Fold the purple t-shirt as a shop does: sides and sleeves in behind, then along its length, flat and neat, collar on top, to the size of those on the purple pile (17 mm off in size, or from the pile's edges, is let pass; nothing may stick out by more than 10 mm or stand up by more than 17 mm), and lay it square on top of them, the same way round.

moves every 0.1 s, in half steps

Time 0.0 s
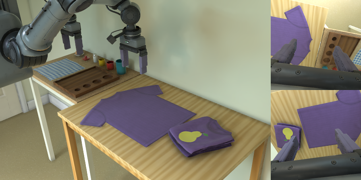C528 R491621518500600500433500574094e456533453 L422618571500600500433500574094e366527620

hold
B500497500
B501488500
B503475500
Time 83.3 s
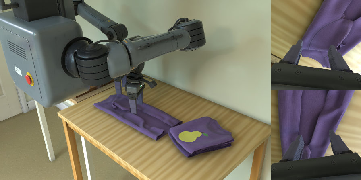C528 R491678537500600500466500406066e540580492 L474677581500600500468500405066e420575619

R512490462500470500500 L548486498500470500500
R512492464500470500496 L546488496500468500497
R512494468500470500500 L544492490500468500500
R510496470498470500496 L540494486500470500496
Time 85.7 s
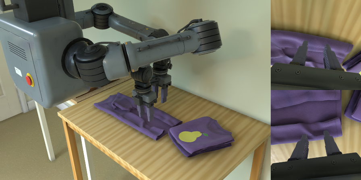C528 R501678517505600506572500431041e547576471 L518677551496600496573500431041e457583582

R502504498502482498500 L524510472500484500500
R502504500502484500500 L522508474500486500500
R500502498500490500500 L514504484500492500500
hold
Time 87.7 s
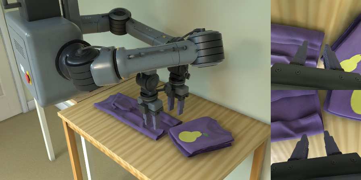C528 R506679503506600506568500426041e543576449 L533679528496600496567500426041e477586568

R500510500 L500510502
R500516502 L500516502
R500520502 L500520502
R500522502 L500522502
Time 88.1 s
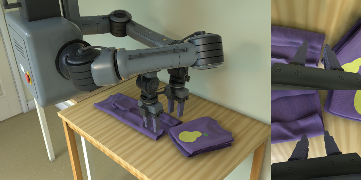C528 R506682504506600506568500426041e543579449 L533683528496600497567500426041e477588568

R498522502 L500522502
R498522502 L500522502
R500524500 L501524504
R500522500 L501522504500498500500
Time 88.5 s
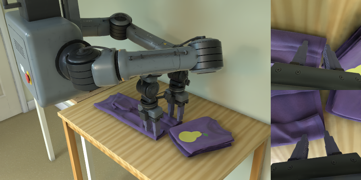C528 R506688504506600505567500426041e543583451 L533688529496600496567500426041e477591567

R500520502 L501520504
R500516502 L500516502
R500512500500500500497 L500512502
R500506500500500500496 L500506502500500498497
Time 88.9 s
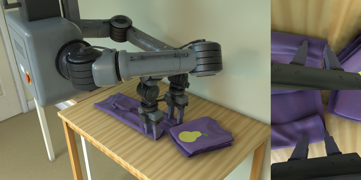C528 R506691504506600506567500426041e544585451 L533691529496600496567500426041e477593566

R500502500500500500509
L500500500
R500500500 L500500498500500500496
L500500498500500500508
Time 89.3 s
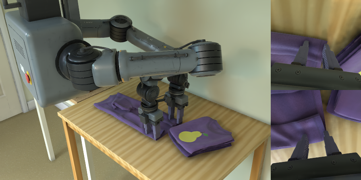C528 R506691504506600506567500426040e544585451 L533691529497600496567500426037e477593567

L500500500500500500503
hold
hold
R500502500
R500504500 L500504500
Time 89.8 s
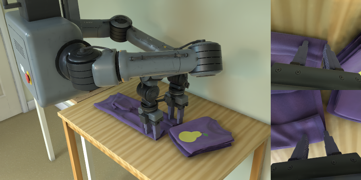C528 R506691504506600506567500426040e544586451 L533691529497600496567500426040e477593567

R500504500 L500506500
R500504500 L498506500
R500506500 L498504500
R500506500 L500504500
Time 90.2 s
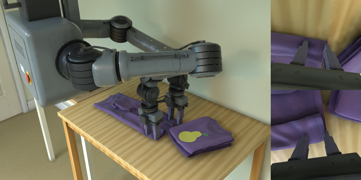C528 R506692504506600506568500426040e544586451 L533692529497600496567500426040e477594567

R500504500 L500506500
R500504500
R500506502
R500506500
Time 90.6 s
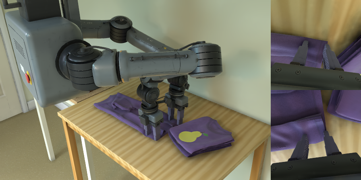C528 R506693504506600506568500426040e543587452 L533692529496600496567500426040e477594567

R500506502500500500496 L498504500500500500496
R498506502 L496506503
R497504505500500500490 L497504505500500500490
R495504505502500500490 L495504505500500502490
R495504505500500500494 L494504503500500500497
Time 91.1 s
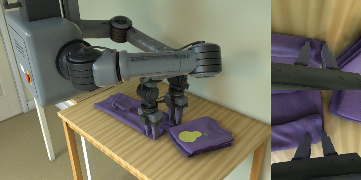C528 R506693505507600506568500426030e543587452 L533692530496600496567500426030e477594567

L494504503
R495506505500500500496 L493506505502500500495
hold
R494504503500500500496 L495504505500500500496
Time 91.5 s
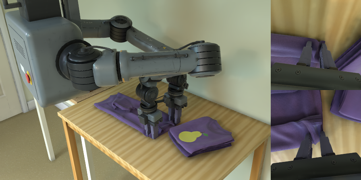C528 R506693505507600506568500426024e543587454 L532692530497600497567500426024e477594568

R493504505 L493506505
R493506505500500502495 L493506505500500502495
R494506503 L493506505
R494504503500500500492 L493506505500500500492
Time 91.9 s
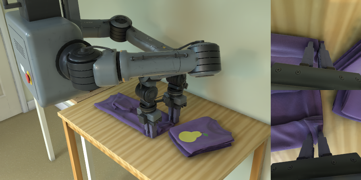C528 R505693506506600506568500426016e543587455 L531692531496600496567500426016e477594570

R491506506500500500492 L491506508500500500492
R491506506 L493506507502500500495
L494506503502500500495
hold
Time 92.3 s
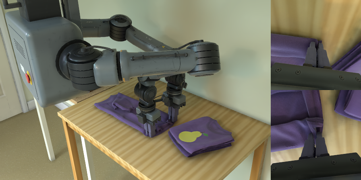C528 R504693507507600506568500426009e543588456 L531692532496600496567500426007e476594571

hold
hold
hold
hold
hold
hold
hold
L496506501
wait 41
R496492501 L496494501
R498480500498500500500 L496482501498500498500
R498474502498500498500 L496476503
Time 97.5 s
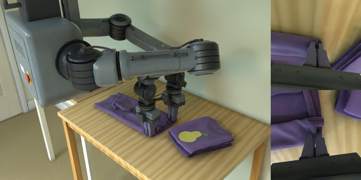C528 R504691507507600505568499426008e543586456 L530690532497600496567499426007e476593573

R497472505497500496500 L499470504497500496500
R497470505495500497500 L497470505495500497500
R495468507495500497500 L495470507495500497500
R493466507495500497500 L493466509495500497500
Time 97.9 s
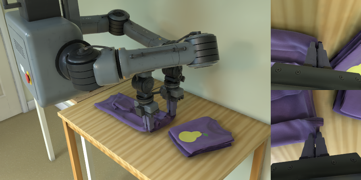C528 R503684508509600503568496426008e542581460 L529684533499600493567495426007e474589579

R491464508495500497500 L491464508495500497500
R490464510495500497500e486454537 L490464510495500497500
R488464512495500495500e482440546 L490464512495500497500
R486464513495500495500e479448544 L486464515495500497500
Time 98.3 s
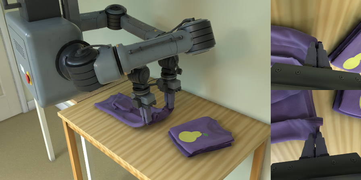C528 R501676511512599499567491427008e540572468 L527676535502599490567491427007e471585587

R484466513495500495500e477450543 L484466515495500495500
R484468515495500497500e471444542 L482470515495500495500
R485470517495500497500 L484470515495500497500
R484474515495500497500 L484474515495500497500
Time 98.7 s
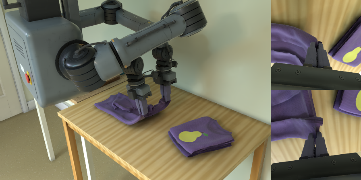C528 R497668514516599496567486427008e534561477 L523668539506599486567486427007e467582595

R484476513495500497500e475468531 L484476515
R486478513e472462527 L486478515498500498500
R490484510498500498500e474468523 L490484512498500498500
R493492505 L493492505498500498500
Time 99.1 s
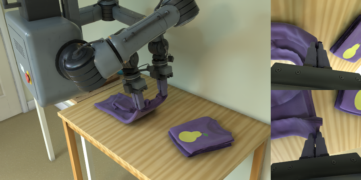C528 R494664517518598494567483427008e529554483 L521664542507598484567483427007e463579601

hold
hold
L502500500
hold
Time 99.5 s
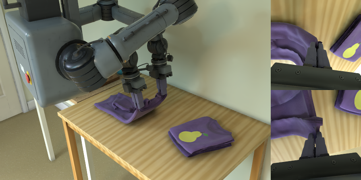C528 R494663517518598494567483427008e528553483 L520663542508598484567483428007e462579602

B500501500
R500500500 B498508500
B495522500
B492536500
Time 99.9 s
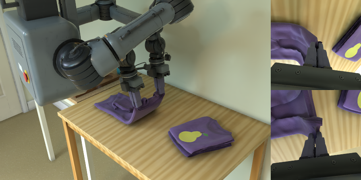C528 R490663521518598493567483427008e525553486 L516663546508598484567483428007e459579605

B489547501
B487554501
B487554500
B489550500
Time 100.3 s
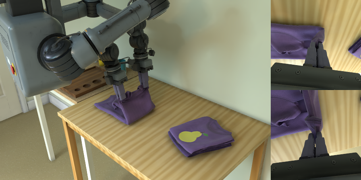C528 R472663538517598494567484428008e509553502 L499664563507598484567483428007e443579621

B491541500
B494528500
B497513500
hold
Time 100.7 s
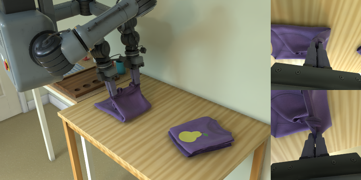C528 R465663546518598494567483428008e500553512 L491664571508598484567483428007e433579631

hold
hold
hold
hold
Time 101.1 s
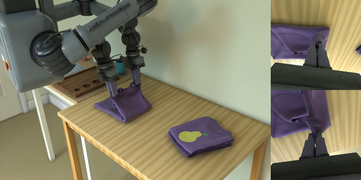C528 R466663545518598494567483428008e500553512 L492663571508598484567483428007e434579630

hold
R495506505498500498500 L495506505498500498500
R490512510497498496500 L490512510497498496500
R486516515497498496500 L485516517497498496500
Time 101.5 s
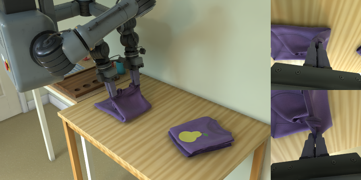C528 R464665547519598492567481429008e499554515 L490665572509598483567481429007e432581633

R486518515495498495500 L485518517495498495500
R485520517495498495500 L485520519495498495500
R481524520495496495500 L481524520495498495500
R481526520493496493500e461508555 L479526520493496495500
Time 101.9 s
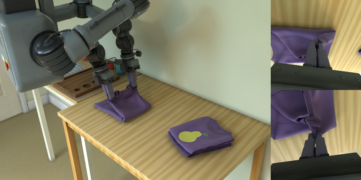C528 R461670551523597489568475431008e494558525 L486670576513597479568476430007e427584639

R479526522493498493500e455506556 L477526522493496493500
R477526522495498495500 L478528524493498493500
R477528520495498495500 L478528524493498493500
R479528522495498495500 L479528522495498493500
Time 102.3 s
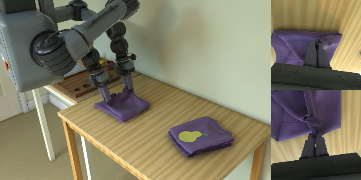C528 R456676555528595485568469433008e485562536 L481676581518595474568469433007e418590647

R479528522495500495500 L479528522495500495500
R481526520495500495500 L479528520495500495500
R481524518 L479526518495500495500
R483524517497500496500 L483524517495500495500
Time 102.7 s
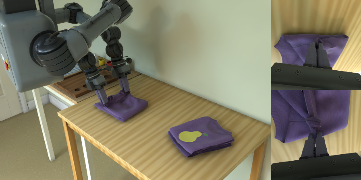C528 R452682560531593482567465434008e478567544 L477682586522593471567464435007e410594652

R486522515497500496500 L486520515495500497500
R486518513498500498500 L486518515495500497500
R490514510498500498500 L490514512
R493508507 L493508507
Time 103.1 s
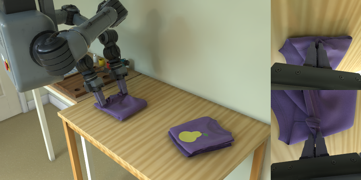C528 R449686562533592480566463435008e472571548 L474686588524592469566461435007e404597655

L498502502500500498500
hold
hold
hold
R500494500 L500494500
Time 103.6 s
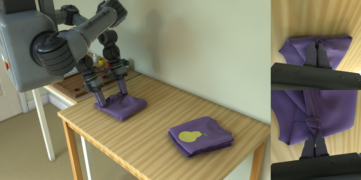C528 R449686563533592480566463435008e472572549 L474686588524592469565461435007e404598656

R498486500502500502500 L500488500
R498482502 L500484500500502502500
R499482504503502504500 L500484500
R497484505503502504500 L500484500
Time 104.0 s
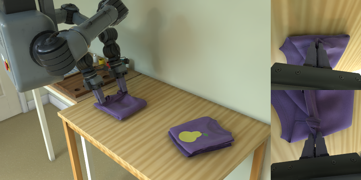C528 R449682563531593481566465434008e474569547 L474683588523592469565461435007e404596656

R495486505505502503500 L498486500502502500500
R493490507505502503500 L498490502502502502500
R493494509503502504500 L498496502
R492500510503502504500 L497500505
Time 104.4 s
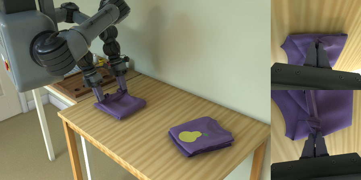C528 R447680565528594484566468432008e475568546 L474680589522593470565463434007e404594656

R490504510 L493504505
R490510510 L491510508500502500500
R490514510 L492514510
R490516510502500502500 L492516510e492502503
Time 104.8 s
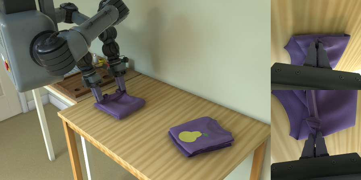C528 R445682567527595484566469431008e474570547 L472682590522593469564463433007e403595656

R490518510 L490516510e492500503
R492518510 L492514510
R493516507 L492514510
R497510505 L497510505
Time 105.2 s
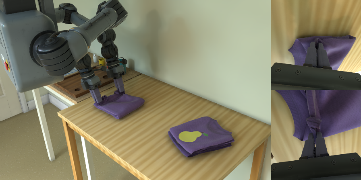C528 R443686569527595485566471431008e472573549 L470686592522593470564463433007e401596657

hold
hold
hold
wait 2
R502498500
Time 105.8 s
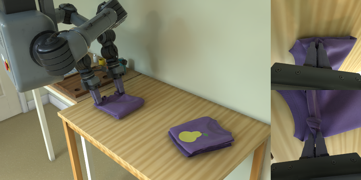C528 R443686569527595485566471431008e472573549 L470686593522593469564463433007e401596657

hold
hold
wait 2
R498498500500500500511 L496498503500500500512
R496496503500500500524 L495494505500500500525
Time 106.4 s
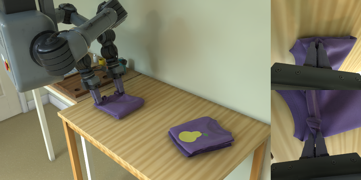C528 R443686569527595485566471431008e472573549 L470686593522593470564463433007e400596657

R495496507 L493492507
R495496507e498510502 L493494507
R495498505e506510499 L493496507
R495500505e506508499 L495498505
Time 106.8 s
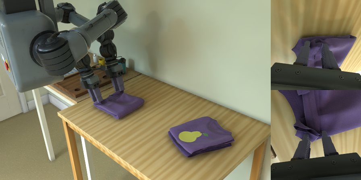C528 R442685570527595485566471431032e472574549 L468685594522593470564463433032e398595658

R495500505502500502500 L495500505503500504500
R495500507503500504500 L495502507505500505500
R495502507505500505500 L495504507507500507500
R493504509507500507500 L491504508507500507500
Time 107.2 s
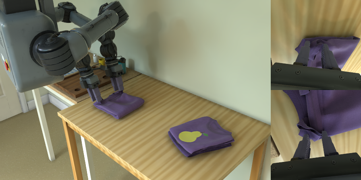C528 R441685572524596488567475430032e473575548 L467685596518595473566468432032e400594658

R492504510507500507500 L490504510510500508500
R490504512507500507500 L490504512510500508500
R490502512507500507500 L490504512510500508500
R488502512508500509500 L486504515510500510500
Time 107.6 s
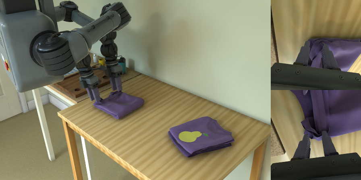C528 R439686574518598494568482429032e476575547 L465686598512597480567477430032e403593657

R486502515508500511500 L486502515512500512500
R487502517510500508500 L486500515512498512500
R485502517510500508500 L485500517510500508500
R481500520508500509500e511516494 L481502520507500507500
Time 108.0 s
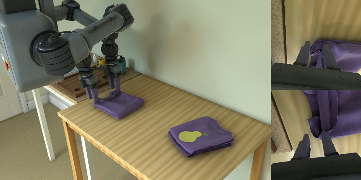C528 R435686578512599500569492428032e478576545 L461686602505599488569488429032e406591655

R479500522507500507500e510524496 L479500522508500509500
R483500519507500507500e508524497 L483500519508500509500
R488500514507500507500e509514494 L488500514507500507500
R493498509507500505500e511506492 L493498509507500505500
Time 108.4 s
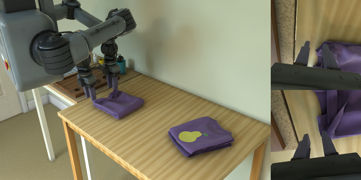C528 R432686582507600505569499428032e481581544 L458686606499600493570496428032e407589655

R497494505505500505500 L495492505507500505500
R498486500503500504500 L498486500505500505500
R502480500503500504500 L502480500505500505500e518474489
R504476499503500504500 L504476499505500505500e520464488
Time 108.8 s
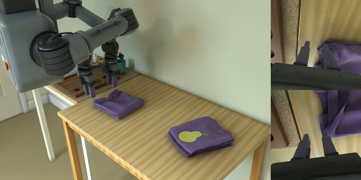C528 R432683582504600508569503428032e483580542 L458683606495600497570501428032e410586653

R505472495502500502500 L506472497e518460485
R505470495502500502500 L507470495503500504500e518456485
R505470495502500502500 L505470495503500506500e519454482
R507472495502500502500 L509472494503500504500e517462483
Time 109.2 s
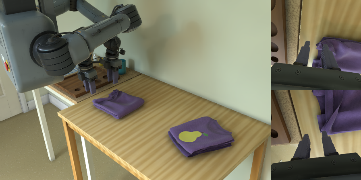C528 R433676581503599510569505428032e486576539 L459676605493600500570505428032e414576649

R509476492502500502500 L509476494505500503500e516472485
R507478493 L507478493e514476485
R505486495500500502500 L505486495
hold
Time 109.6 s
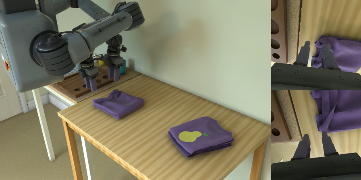C528 R435672580501599511569507428032e489573536 L461672604492600501570507428032e417572647

hold
hold
hold
B499496500
B496486500
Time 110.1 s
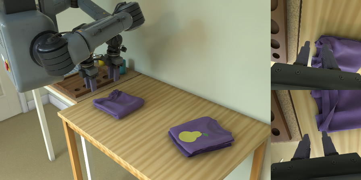C528 R435672579501599511569507428032e489573535 L461672603491600502570507429032e417572646

B492472500
B489459500
B486450500
B485445500
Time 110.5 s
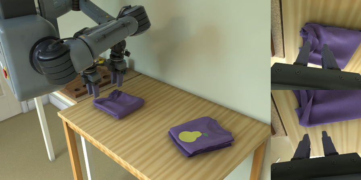C528 R440673560501599511569507428032e494573519 L466672584492600501570507428032e422572630

B485445501
R500500500 B486449501
B488457500
B492469500
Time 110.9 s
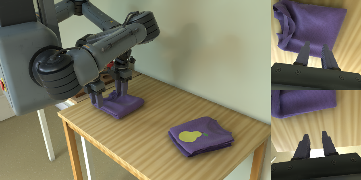C528 R447673538501599511569507428032e501573497 L473673563492600501570507429032e428572608

B496484500
hold
hold
hold
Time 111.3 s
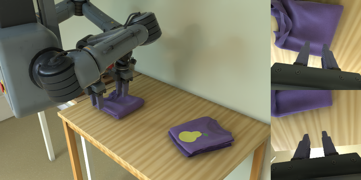C528 R447673537501599511569507428032e502573493 L473672562491600502570507429032e429572604

hold
hold
hold
R506502501 L506502501
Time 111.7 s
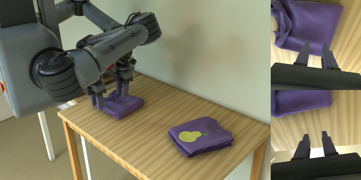C528 R447673537501599511569507428032e502573493 L473673561492600501570507429032e429572604

R514504502502500502500 L515504504502500502500
R521506503503500504500 L519506505503500504500
R525508504503498504500 L523508504503498504503
R529508505505498503500 L525510506505498503500e526492475
